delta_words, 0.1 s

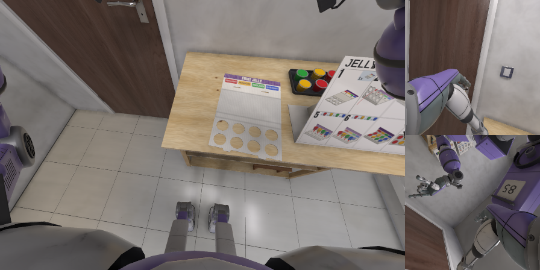R 48 -66 286, -47 -49 73, -76 -20 -62, 72, tips 15 -12 123, 15 106 124, 6 43 75, -10 40 66. L -218 90 377, 57 63 53, 44 32 -84, 72, tips 15 12 123, 16 -105 124, 6 -43 75, -10 -40 66. Base. Head 3 65. Camera 504, 0 90 43, 100 0 0

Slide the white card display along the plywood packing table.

R right 37 down 35 away 53 tipnear 32 ccw 4 tipleft 23 close 1t500500500i500500500m500500500r500500500 L right 0 close 1t500500500i500500500m500500500r500500500
